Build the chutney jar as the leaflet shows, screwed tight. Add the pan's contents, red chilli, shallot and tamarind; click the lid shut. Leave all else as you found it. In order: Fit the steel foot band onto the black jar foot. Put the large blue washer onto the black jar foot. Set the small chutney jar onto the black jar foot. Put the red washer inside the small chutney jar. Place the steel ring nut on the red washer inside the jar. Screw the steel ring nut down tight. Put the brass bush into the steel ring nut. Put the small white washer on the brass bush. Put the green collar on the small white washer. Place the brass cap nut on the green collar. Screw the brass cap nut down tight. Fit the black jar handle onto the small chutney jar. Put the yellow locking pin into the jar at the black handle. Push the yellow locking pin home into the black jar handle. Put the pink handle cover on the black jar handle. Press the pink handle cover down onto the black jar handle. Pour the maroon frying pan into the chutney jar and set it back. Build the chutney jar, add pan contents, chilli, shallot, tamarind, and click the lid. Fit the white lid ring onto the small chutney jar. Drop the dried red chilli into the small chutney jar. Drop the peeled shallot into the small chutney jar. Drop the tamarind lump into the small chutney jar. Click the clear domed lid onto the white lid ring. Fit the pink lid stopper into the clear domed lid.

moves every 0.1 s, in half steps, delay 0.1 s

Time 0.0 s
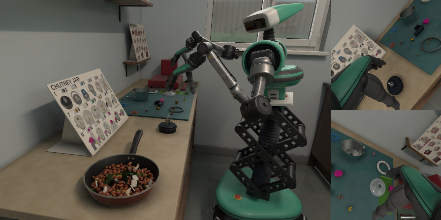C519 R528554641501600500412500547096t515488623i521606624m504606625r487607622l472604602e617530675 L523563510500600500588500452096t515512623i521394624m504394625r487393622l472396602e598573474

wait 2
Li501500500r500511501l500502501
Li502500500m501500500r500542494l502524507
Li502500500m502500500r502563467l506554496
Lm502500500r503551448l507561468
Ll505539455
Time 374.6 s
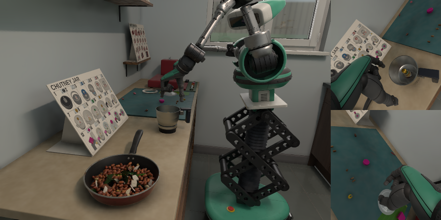C519 R527572642500600500404500473016t515525624i516569625m506543574r490540566l478539560e627527684 L511568491500600500581500442060t515504624i515402625m507457574r490460566l479460560e577460507

R506520496492496497500
R513546489483490493500
R521576482473482488500
R526596480465478485500
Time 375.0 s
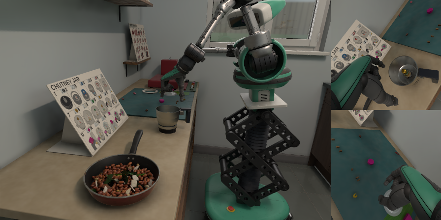C519 R529579640504600492405501468016t515525624i516569625m506543574r490540566l478539560e628527684 L511568491500600500581500442060t515504624i515402625m507457574r490460566l479460560e577460507

R528604478461478485500
R526598480463478487500
R521578482469482490500
R513552487479488494500
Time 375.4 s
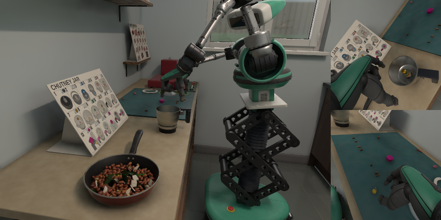C519 R535600635518593468412501453016t515525624i516569625m506543574r490540566l478539560e625531684 L511568491500600500581500442060t515504624i515402625m507457574r490460566l479460560e577460507

R507526493490494497500
hold
hold
hold
hold
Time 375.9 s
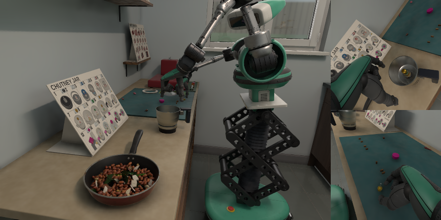C519 R537605633521590462414499450016t515525624i516569625m506543574r490540566l478539560e623534684 L511568491500600500581500442060t515504624i515402625m507457574r490460566l479460560e577460507

hold
R500500498
hold
R500500498
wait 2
R500500500
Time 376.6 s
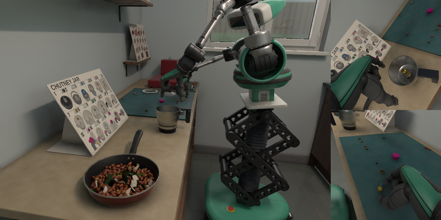C519 R536605633521590462414499450016t515525624i516569625m506543574r490540566l478539560e623534684 L511568491500600500581500442060t515504624i515402625m507457574r490460566l479460560e577460507

R502500496
R501498492
R503498492
R501498492
R501502492500500498500
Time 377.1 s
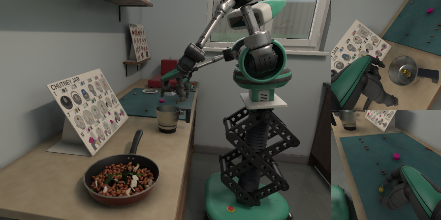C519 R537605632521590463414499450016t515525624i516569625m506543574r490540566l478539560e623534684 L511568491500600500581500442060t515504624i515402625m507457574r490460566l479460560e577460507

R501506492
R502508496
R502508498
R500506500
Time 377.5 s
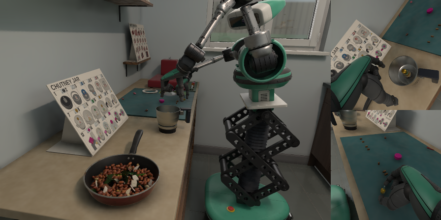C519 R537606630522590462414500450016t515525624i516569625m506543574r490540566l478539560e622534684 L511568491500600500581500442060t515504624i515402625m507457574r490460566l479460560e577460507

R500506500
R500504500
R500500500
Rt500503500i500497500
Rt501510498i501489498m500500497r500501498l501500498
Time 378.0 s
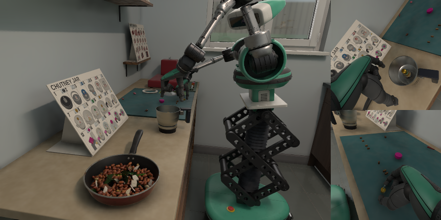C519 R537607630522590462414500450016t515525624i516569625m506543574r490540566l478539560e622535683 L511568491500600500581500442060t515504624i515402625m507457574r490460566l479460560e577460507

Rt501518496i502483495r500500497
Rt501518495i502483494m500500497l501500497
Rt501513496i502488496m500500497r500500497l501500497
Rt501510497i501491497m500500497r500500497
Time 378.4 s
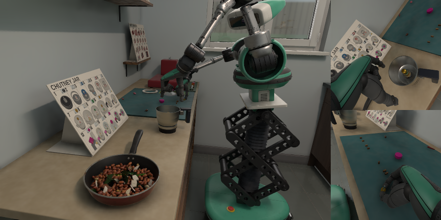C519 R537607630522590462414500449001t516535622i517559623m507543571r491540563l479539558e622535683 L511568491500600500581500442060t515504624i515402625m507457574r490460566l479460560e577460507

Rt500501500i500499500m500500497r500500497l500500498
Ri499500500m500500497r500500497l500500498
Ri500499500m500500497l500500498
Rt500504500i500497500m500500497r499501497l500501498
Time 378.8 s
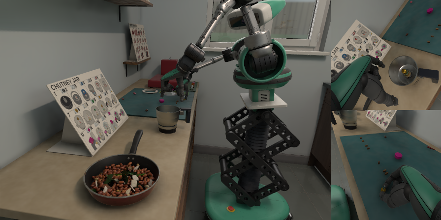C519 R537607630522590462414500450002t516534623i516560624m507543568r491540560l479539555e622535683 L511568491500600500581500442060t515504624i515402625m507457574r490460566l479460560e577460507

Rm500500497l500501498
Rt500504499i500495499l500501498
R502498500t500505499i501494499m500501498r500501499
R502488496l500501499
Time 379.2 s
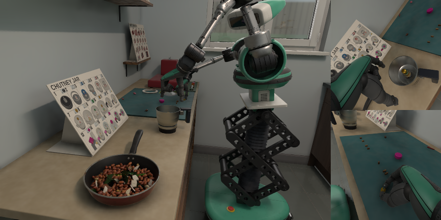C519 R537607630522590462414500450002t516535623i516560624m507544564r490541557l478540552e622534683 L511568491500600500581500442060t515504624i515402625m507457574r490460566l479460560e577460507

R499476488m500501499r500502499
R499478462513498509500t501507498i501494498
R498488430530494520500
R497494408538492529500
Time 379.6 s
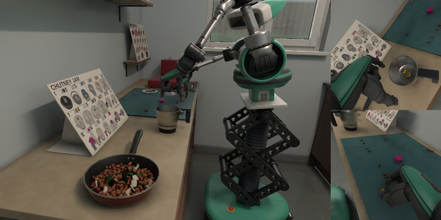C519 R537604627520592466414500449002t515534624i516559625m507545563r490542556l478541551e622534684 L511568491500600500581500442060t515504624i515402625m507457574r490460566l479460560e577460507

R496494402539492531500
R496496402541490533500
R496496402543490533500
R494496400543492535500
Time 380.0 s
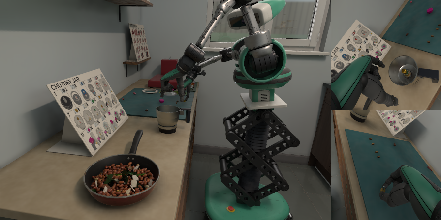C519 R536603608501600494418497443002t516535624i516559625m507545563r490543556l478541551e614536682 L511568491500600500581500442060t515504624i515402625m507457574r490460566l479460560e577460507

R494496400541492535500e392542453
R494498400543490535500
R494498402543490535500
R494500402543492533500
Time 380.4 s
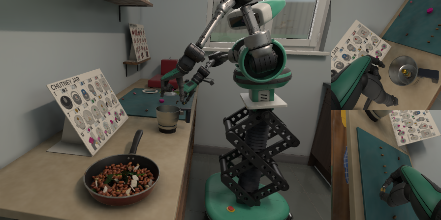C519 R534602588476594523423496436002t516535624i516559625m507545563r490543556l478541551e592545673 L511568491500600500581500442060t515504624i515402625m507457574r490460566l479460560e577460507

R494500402543492533500e392538376
R496502402543490533500e405528365
R496504406541490531500e427522366
R498514430528494522500e458520399
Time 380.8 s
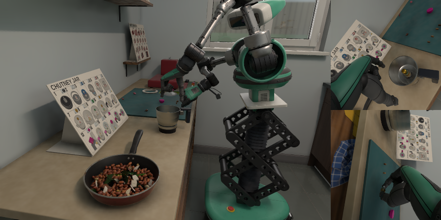C519 R532601567453575546428498430002t516535624i516559625m507545563r490543556l478541551e570553647 L511568491500600500581500442060t515504624i515402625m507457574r490460566l479460560e577460507

R499528464e486518447
R499528490
R500514500
hold
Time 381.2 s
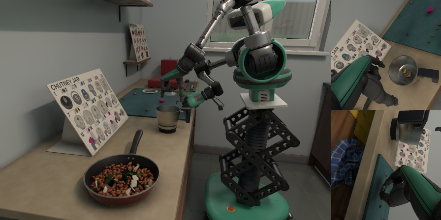C519 R531605558445564554430500429002t516535624i516559625m507545563r490543556l478541551e565557633 L511568491500600500581500442060t515504624i515402625m507457574r490460566l479460560e577460507

hold
R500500500
R500502500
R500504500
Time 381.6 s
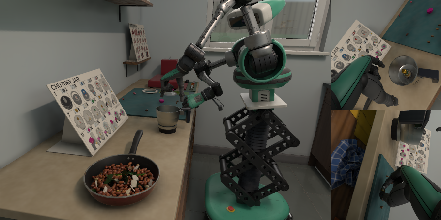C519 R531606558445564553430500428002t516535624i516559625m507545563r490543556l478541551e565557633 L511568491500600500581500442060t515504624i515402625m507457574r490460566l479460560e577460507

R500506500
R500506500
R500504500
R500498500
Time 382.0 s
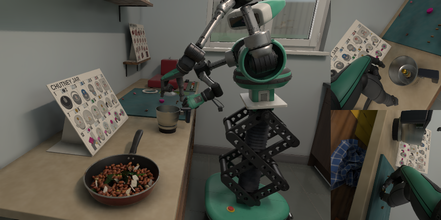C519 R531607558445565553430500428002t516535624i516559625m507545563r490543556l478541551e565558633 L511568491500600500581500442060t515504624i515402625m507457574r490460566l479460560e577460507

hold
hold
R500500500
hold
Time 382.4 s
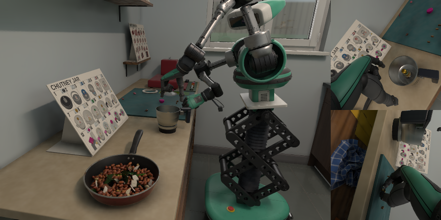C519 R531607558445565553430500428002t515535624i516559625m507545563r490543556l478541551e565558633 L511568491500600500581500442060t515504624i515402625m507457574r490460566l479460560e577460507

hold
Rt501505499i501495499
Rt500502500i500498500
Rt500499500i500501500
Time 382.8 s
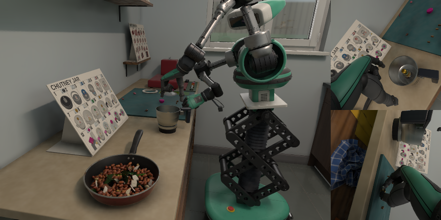C519 R531607558445565553430500428002t515535624i516559625m507545563r490543556l478541551e565558633 L511568491500600500581500442060t515504624i515402625m507457574r490460566l479460560e577460507

Rt500499500
Rt500498500i500502500
Rt500498500i500502500
Rt500496500i499504500m500500501r500500501l500500501
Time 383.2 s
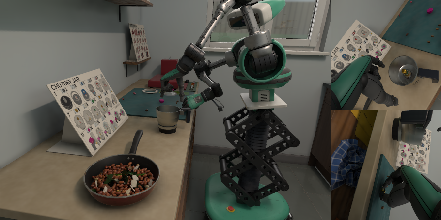C519 R531607558445565553430500428004t515533624i516560625m507545563r490543556l478541551e565558633 L511568491500600500581500442060t515504624i515402625m507457574r490460566l479460560e577460507

Rt500495500i499504500m500499505r500500503
Ri499504500m500499504r500499503l501498505
Rt500497500m500499507r500498507l500499503
Ri500502500m499500505l501497504
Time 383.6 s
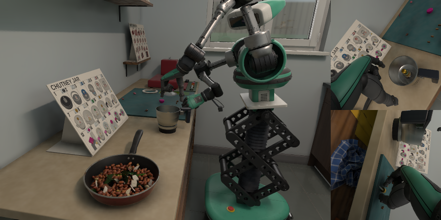C519 R531607558445565553430500428011t515528624i515565625m507544566r490542558l478541553e565558633 L511568491500600500581500442060t515504624i515402625m507457574r490460566l479460560e577460507

Rr500500504l501498503
Rm500500502r500500502l501499503
R500498500496500494500m500500502r500500502
R498496502491500489500m500500502
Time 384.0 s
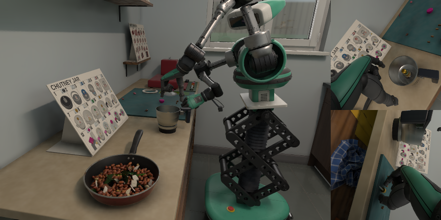C519 R531607558445565553430500428013t515527624i515568625m506543571r490541564l479538558e565558633 L511568491500600500581500442060t515504624i515402625m507457574r490460566l479460560e577460507

R496494504480500478500m500500502l500501501
R496492504469500468500
R497492506463500463500
R495492506461500463500l500500501
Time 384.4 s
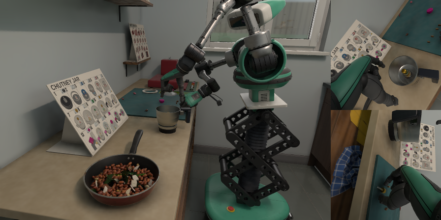C519 R531606558456579543430501428013t515527624i515568625m506543573r490541566l479539559e568557640 L511568491500600500581500442060t515504624i515402625m507457574r490460566l479460560e577460507

R495492506461500463500e526488552
R495492506463500461500
R493492507463500461500
R493494507461502461500
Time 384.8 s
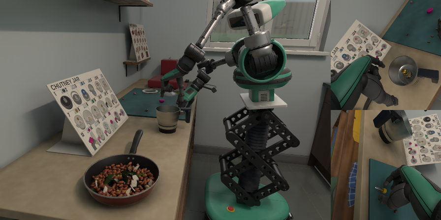C519 R531605558481596519430501428013t515527624i515568625m506543574r490541566l479539560e573555651 L511568491500600500581500442060t515504624i515402625m507457574r490460566l479460560e577461507

R493496509461502463500
R493498509463500463500
R493498507463500461500
R493498507463500463500
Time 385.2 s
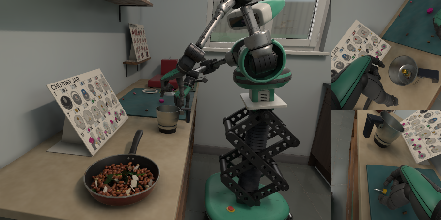C519 R530605559509599492430500428013t515527624i515568625m506543574r490541566l479539560e579555658 L511568491500600500581500442060t515504624i515402625m507457574r490460566l479460560e578461507

R495500506469500470500
R498498504480500482500
R500500500491500491500
hold
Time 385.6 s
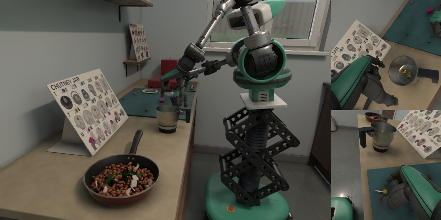C519 R530604559529591472430500428013t515527624i515568625m506543574r490541566l479539560e582557659 L511568491500600500581500442060t515504624i515402625m507457574r490460566l479460560e578461507

hold
hold
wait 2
R502500502
hold
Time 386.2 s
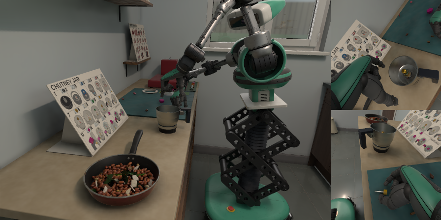C519 R530604559531591471430500428013t515527624i515568625m506543574r490541566l479539560e582557659 L511568491500600500581500442060t515504624i515402625m507457574r490460566l479460560e578461507

hold
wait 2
R498500500500496500500
R498500500500492500500
R496500500500490500500
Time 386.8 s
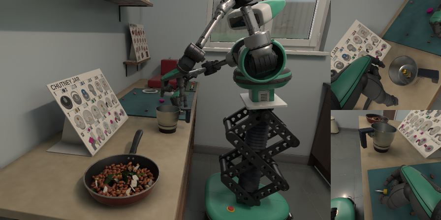C519 R530604559531591471432500427013t515527624i515568625m506543574r490541566l479539560e582557659 L511568491500600500581500442060t515504624i515402625m507457574r490460566l479460560e577461507

R496502500498488500500
R496502500498488500500
R498502500500488500500e491494493
R496500500500488500500
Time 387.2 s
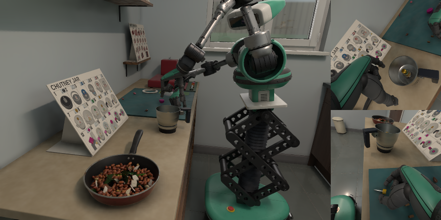C519 R529605560533590473438500421013t515527624i515568625m506543574r490541566l479539560e581558658 L511568491500600500581500442060t515504624i515402625m507457574r490460566l479460560e578461507

R496500500500488500500
R496504500500488500500
R496504500500490500500
R498504500500492500500
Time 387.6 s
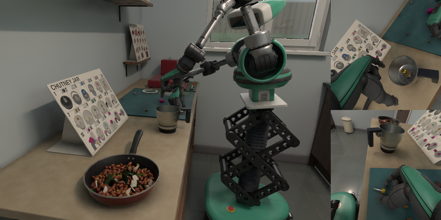C519 R528606560536590477445500416013t515527624i515568625m506543574r490541566l479539560e579558656 L511568491500600500581500442060t515504624i515402625m507457574r490460566l479460560e577460507

R498506500500494500500
R500506500
R500504500
R500500500
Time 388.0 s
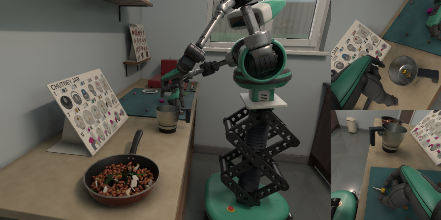C519 R528607560537590478448500414013t515527624i515568625m506543574r490541566l479539560e578558654 L511568491500600500581500442060t515504624i515402625m507457574r490460566l479460560e577460507

hold
Rt500499501
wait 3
Rt500502500
Rt500506500i500497501
hold
Rt500506500i500496500
R500500500t499506500i500493500
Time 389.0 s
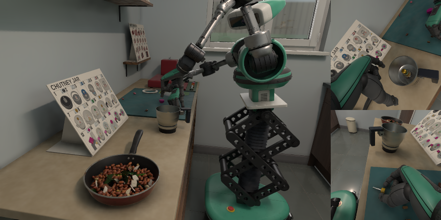C519 R528607560537590478448500414008t516531625i515566626m506543574r490541566l479539560e578558654 L511568491500600500581500442060t515504624i515402625m507457574r490460566l479460560e577460507

Rt499505500i500493500
Rt499506500i500494500
Rt499503499
Rt500507498i501493498r500500499l500500499
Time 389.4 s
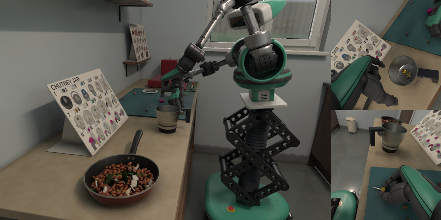C519 R528606560537590478448500414002t516534626i515560626m506543574r490541566l479539560e578558654 L511568491500600500581500442060t515504624i515402625m507457574r490460566l479460560e577460507

Rt500511496i502489496m500500497r500500497l501500497
Rt500508497i501492497
Rt500505498i501495498m500500497r500500497l501500497
Rm500500497r500500497
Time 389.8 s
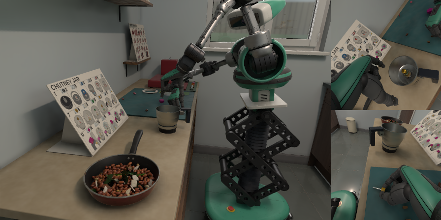C519 R528607560537590478448500414001t516535625i516559626m507543571r490540563l479539557e578558654 L511568491500600500581500442060t515504624i515402625m507457574r490460566l479460560e577460507

Rr500501498l500501498
hold
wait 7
R500484496
R499468490498502502500
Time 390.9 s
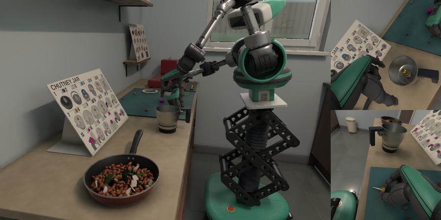C519 R528607560537590478448500414001t516535625i516559626m507543569r490541561l479540555e578558654 L511568491500600500581500442060t515504624i515402625m507457574r490460566l479460560e577460507

R496462470491514511500
R494464452481530518500
R493464442474538522500
R491462441470540525500t501507498m500500499
